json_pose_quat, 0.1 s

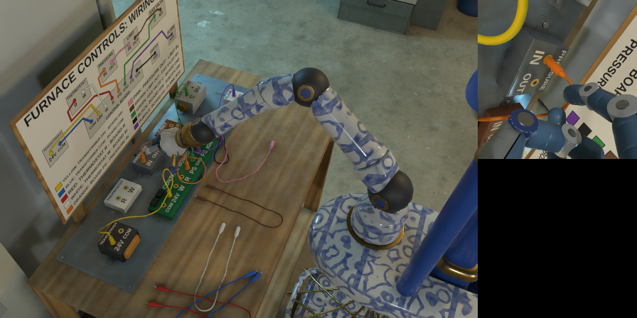R 763 34 948, 74 1 -68, 68 0 74, 23, tips 0 28 102, 14 7 146, -13 7 146. Base. Camera 127 798 2071, 26 -58 -77, -91 -42 1
{"arm": {"position": [0.763, 0.034, 0.948], "rotation": [0.282, 0.645, 0.650, 0.286], "gripper": 0.023, "thumb": [0.000, 0.028, 0.102], "index": [0.014, 0.007, 0.146], "middle": [-0.013, 0.007, 0.146]}, "base": [0.000, 0.000, 0.000]}

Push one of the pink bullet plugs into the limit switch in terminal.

{"arm": {"position": [0.725, 0.016, 0.964], "rotation": [0.247, 0.749, 0.540, 0.293], "gripper": 0.024, "middle": [-0.014, 0.007, 0.146]}}
